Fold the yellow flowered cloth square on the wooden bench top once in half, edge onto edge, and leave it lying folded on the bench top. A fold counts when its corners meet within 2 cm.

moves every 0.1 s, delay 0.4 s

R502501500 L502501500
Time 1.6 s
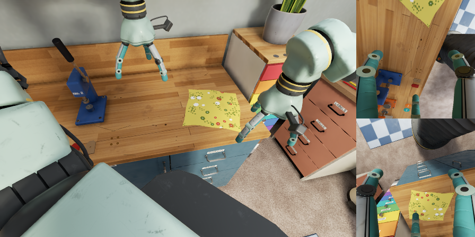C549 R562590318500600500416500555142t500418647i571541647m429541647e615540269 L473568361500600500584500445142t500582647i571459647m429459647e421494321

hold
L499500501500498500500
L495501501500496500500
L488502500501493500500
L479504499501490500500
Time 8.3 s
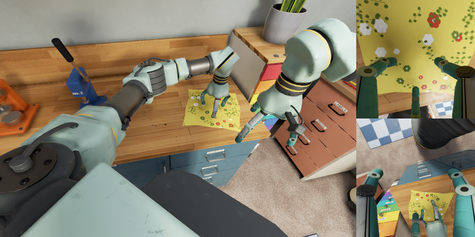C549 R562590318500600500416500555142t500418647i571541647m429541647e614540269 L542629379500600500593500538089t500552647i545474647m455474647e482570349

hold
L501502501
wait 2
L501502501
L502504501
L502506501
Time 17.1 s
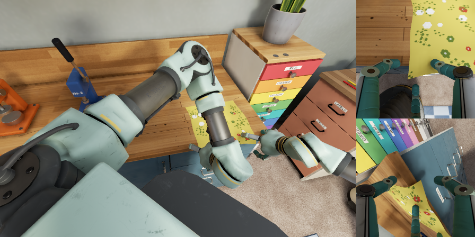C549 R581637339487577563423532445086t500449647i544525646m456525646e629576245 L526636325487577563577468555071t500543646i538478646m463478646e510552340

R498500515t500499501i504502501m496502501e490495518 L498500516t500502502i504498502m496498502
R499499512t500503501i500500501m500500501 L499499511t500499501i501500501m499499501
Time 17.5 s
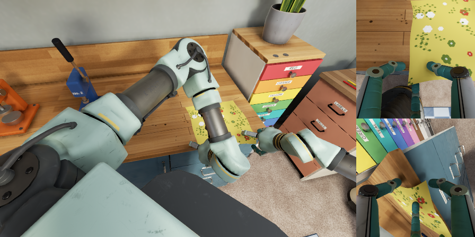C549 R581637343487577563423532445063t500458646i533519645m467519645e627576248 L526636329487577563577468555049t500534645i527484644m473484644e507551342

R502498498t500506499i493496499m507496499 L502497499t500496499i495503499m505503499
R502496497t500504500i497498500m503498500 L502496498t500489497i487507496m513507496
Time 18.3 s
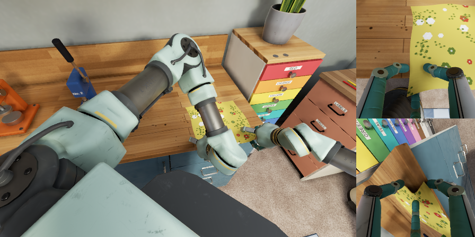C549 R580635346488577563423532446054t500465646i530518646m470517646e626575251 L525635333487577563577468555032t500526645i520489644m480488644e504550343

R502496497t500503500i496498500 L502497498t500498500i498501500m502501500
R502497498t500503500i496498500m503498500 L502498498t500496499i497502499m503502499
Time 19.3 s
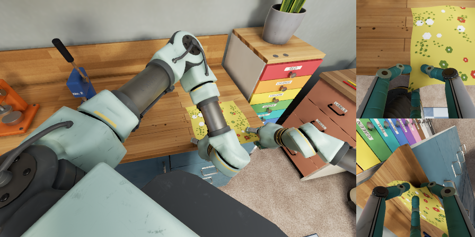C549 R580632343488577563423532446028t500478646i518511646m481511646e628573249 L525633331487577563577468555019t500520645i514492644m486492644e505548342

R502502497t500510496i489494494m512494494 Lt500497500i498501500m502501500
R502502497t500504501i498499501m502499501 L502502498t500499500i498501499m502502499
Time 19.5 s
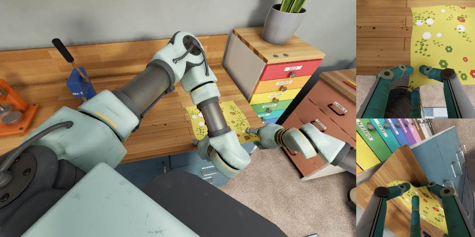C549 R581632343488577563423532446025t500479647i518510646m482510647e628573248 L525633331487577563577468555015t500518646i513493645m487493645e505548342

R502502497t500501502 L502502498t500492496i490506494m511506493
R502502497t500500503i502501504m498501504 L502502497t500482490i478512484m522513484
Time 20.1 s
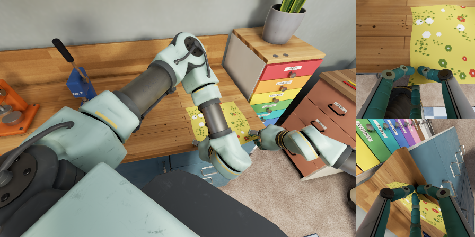C549 R581633341488577563423532446009t500488646i511507645m489506645e629573247 L525633329487577563577468555005t500512645i509496644m491495644e506549342

Rt500506500i496497500m505497500
R501501500499500500500t500507499i494497499m506497499 L502500500
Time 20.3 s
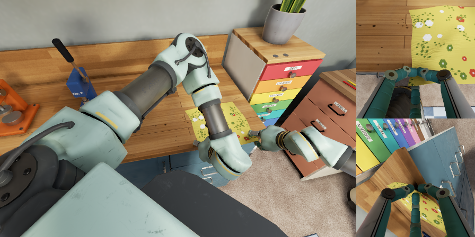C549 R581633341488577563423532446009t500489647i511507647m489506647e629573247 L526633329487577563577468555000t500508643i504500641m494495643e507549342

R502497500497500500500t500504499i493496499m507496499 L502496500498500500500
R501491501495500499500t500505497i495496497m505497497 L501490501495500499500
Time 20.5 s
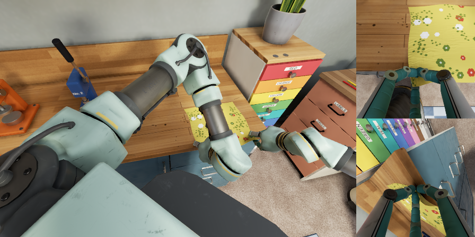C549 R581633340488577563423532446004t500492647i509506647m491505647e629574246 L526633328487577563577468555000t500508643i504500641m494495643e507549341

R502482502491500498500t500516492i483489489m518490489 L501481502490500498500
R501474502488500497500t500525485i472483478m528485478 L501473503485500497500
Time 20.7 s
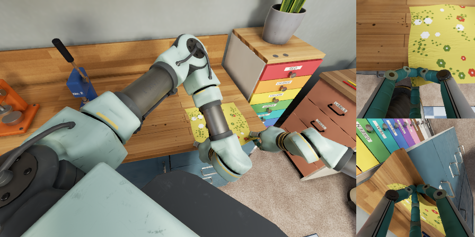C549 R581633340488577563423532446003t500492648i509505648m491505648e629574246 L526634328487577563577468555000t500509643i504500641m494495643e507549341

R501469503485500497500t500529480i466479470m533482471e491453528 L501468503482500497500
R501468502484500497500 L501467503480500496500
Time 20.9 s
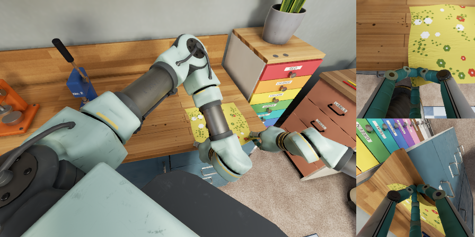C549 R581633340488577563423532445002t500493649i509506649m492504649e629573247 L526633328487577563577468555000t500509643i504500641m494495643e507549341

R501469502483500497500t500528481 L501468503479500496500i480509485
R501470502483500497500 L501470504479500496500
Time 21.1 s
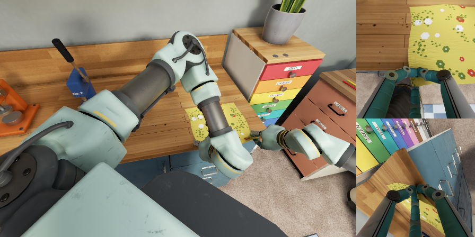C549 R581631340488579560423531444001t500494648i509506649m492503648e629571248 L526631328488579560577470556000t500509643i504500641m494495643e504547343

R500472503482500497500 L501472505479500496500t500483489
R500473503482500497500 L501474505479500496500
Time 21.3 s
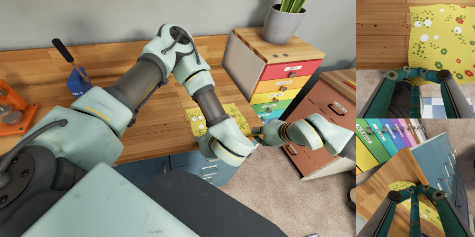C549 R581627340490584554423528442000t500495648i508507649m493502648e628564251 L526626328489585552576473559000t500509643i504500641m494495643e497544346

R501477503483500497500 L501477504480500496500
R501480503484499497500 L501481504482500496500
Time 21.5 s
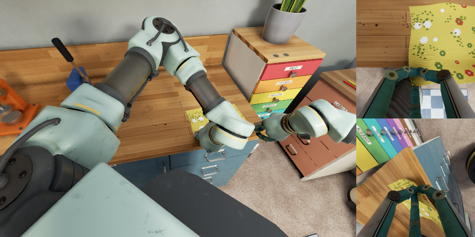C549 R581621340491588547424524440000t500495648i508507649m493502648e627557255 L526621328491590542576478562000t500509643i504500641m495495643e489541349

R501486502487500498500 L501486503486500497500
R501490502491500499500 L501491502489500498500
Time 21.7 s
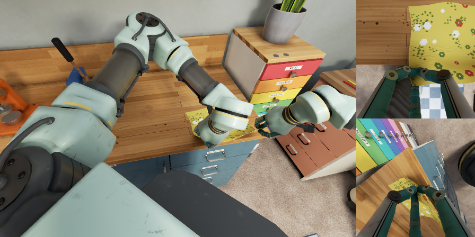C549 R581617340493592538424520438000t500495648i508507649m493502648e624551259 L526616329493594532575484564000t500509643i505500642m495495643e481539351

R501495501495500499500 L502495502
L502498501
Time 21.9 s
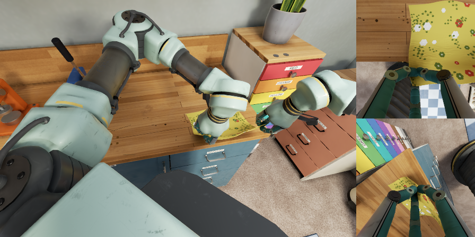C549 R581613341495596529424515436000t500495648i508507649m493502648e621546263 L526613329495598521575489565000t500509643i505500642m495495643e474539352

hold
hold
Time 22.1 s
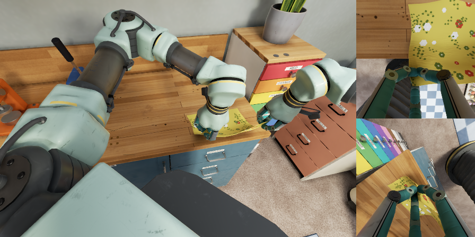C549 R581610341496598521425511435000t500495648i508507649m493502648e618542266 L526610329497599513575494566000t500509643i505500642m495495643e469539352

hold
hold
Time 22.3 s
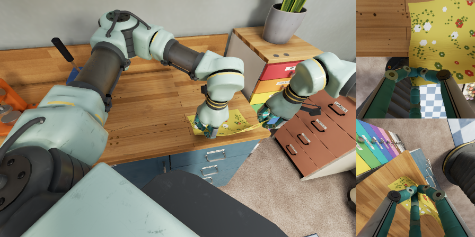C549 R581609341497598518425509435000t500495648i508507649m493502648e616541267 L526609329498600508575496566000t500509643i505500642m495495643e467540353

R501506503 L500506503499500500500
R500511506 L499511507498500500500
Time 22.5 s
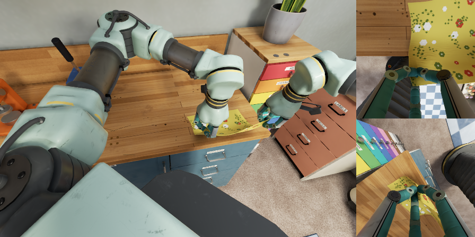C549 R581608341497598517425509434000t500495648i508507649m493502648e616541268 L526608329498600507575496566000t500509643i505500642m495495643e467540353

R497519514 L497519515496500499500
R495523522501500501500 L496523523495500499500
R493524529502500501500 L493524530494500499500
R492523533 L492522535494500499500
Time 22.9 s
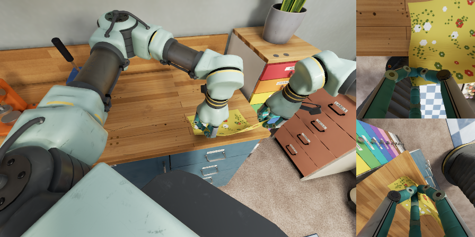C549 R581609341497598517425509435000t500495648i508507649m493502648e615541268 L526609329498600507575496566000t500509643i505500642m495495643e466540353

R492519536502500500500 L492519538495500499500
R492518537502500500500 L492517539495500499500
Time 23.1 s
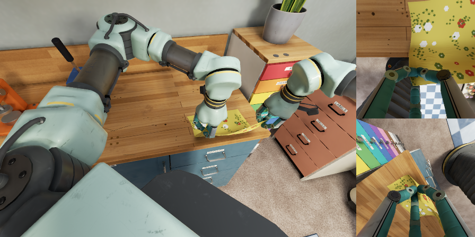C549 R581611342497598517425509435000t500495648i508507649m493502648e614542269 L525611331499600506575497566000t500509643i505500642m495495643e465542353

R493517537502500500500 L493516539495500499500
R493518536502500501500 L492517538495500499500
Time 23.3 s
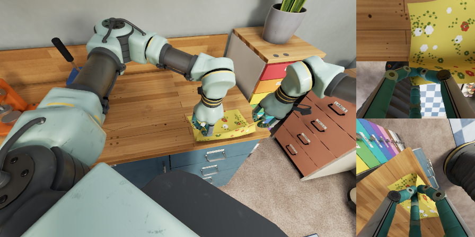C549 R580615346496598518425509435000t500495648i508507649m493502648e611545272 L524615335499600502575499566000t500509643i505500642m495495643e462544353

R494519533502500501500 L493518535495500499500
R495519529 L494519531496500499500
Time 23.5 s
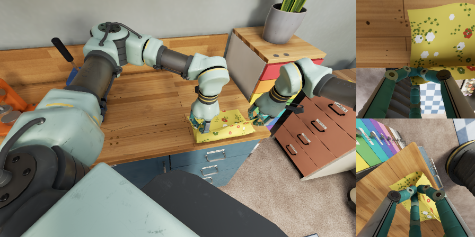C549 R578618351496598518425509435000t500495648i508507649m493502648e607548275 L523618340500600499575501566000t500509643i505500642m495495643e458547353

R497517521502500500500 L496517524497499499500
R498514514 L498513517498500499500
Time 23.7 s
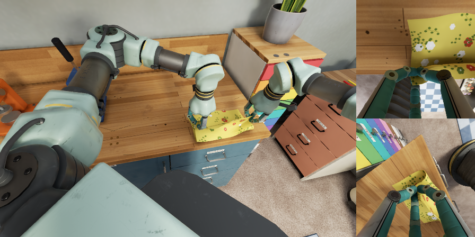C549 R577620357496598519425510435000t500495648i508507649m493502648e602551279 L521620346500600496575502566000t500509643i505500642m495495643e456548353

R500509507 L500508509
R501506503 L501505504499500500500
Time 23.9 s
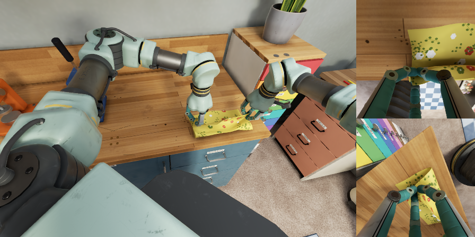C549 R576623363496598520425510435000t500495648i508507649m493502648e596554283 L520623352501600493575503566000t500509643i505500642m495495643e454550353

hold
hold
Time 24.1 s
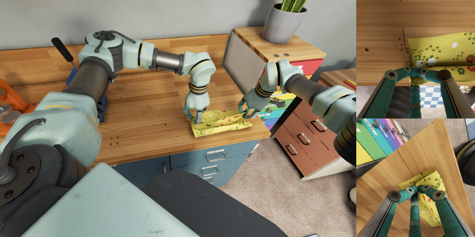C549 R575626367495598521425510435000t500495648i508507649m493502648e590557285 L519626356502600491575505566000t500509643i505500642m495495643e453551353

hold
hold
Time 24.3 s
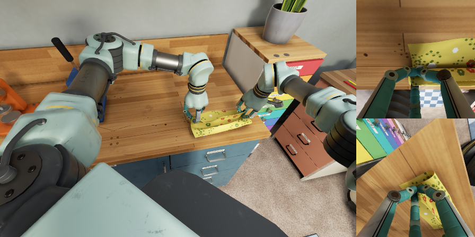C549 R574628368496598521425511435000t500495648i508507649m493502648e588559286 L519627358502600490575505566000t500509643i505500642m495495643e453552353

R502501496
R503501492
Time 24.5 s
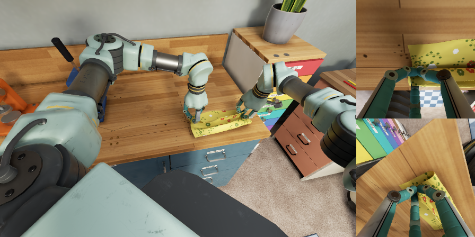C549 R574628369496598522425511435000t500495648i508507649m493502648e587559287 L519628358502599490575505566000t500509643i505500642m495495643e453553353

R504501489
R504502488
hold
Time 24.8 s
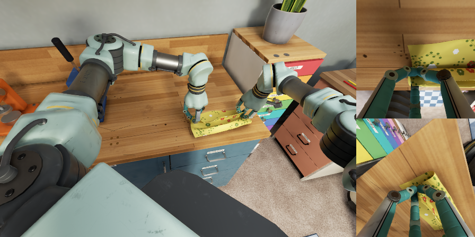C549 R574628369496598522425511435000t500495648i508507649m493502648e587559287 L519628358502599490575505566000t500509643i505500642m495495643e453553353

R502502495
hold
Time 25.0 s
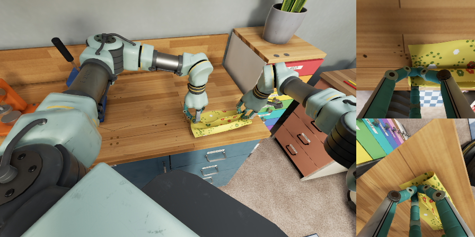C549 R575628367496598522425511435000t500495648i508507649m493502648e588559286 L519628358502599490575505566000t500509643i505500642m495495643e453553353

hold
hold
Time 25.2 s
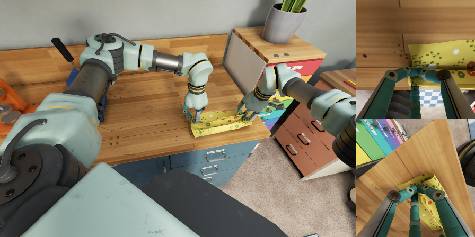C549 R575628366496598522425511435000t500495648i508507649m493502648e591558285 L519628358502599490575505566000t500509643i505500642m495495643e453553353

hold
hold
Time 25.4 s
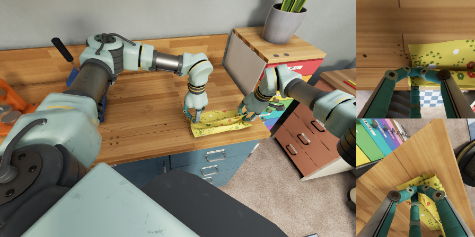C549 R575628365496598522425511435000t500495648i508507649m493502648e593558284 L519628358502599490575505566000t500509643i505500642m495495643e453553353

hold
R501501501t500526482i468479472m532484474 L501501502t500484490i481508485m520514483
R500501503501500501500t500513490i480486483m520491485 L501502504t500493495i490503493m510508492
R499502508502500501500t500492497i500497494m499503495 L500503507t500507501i506494502m494499501
R499502512504500501500t500486499i512505498m487510499 L499504511t500515503i515488505m484493504
R499501515505500501500t500481500i515506499m485513500 L499505513t500515503i517486505m483493504
R499501516505500501500t500486501i514507501 L499505515t500510502m487494503
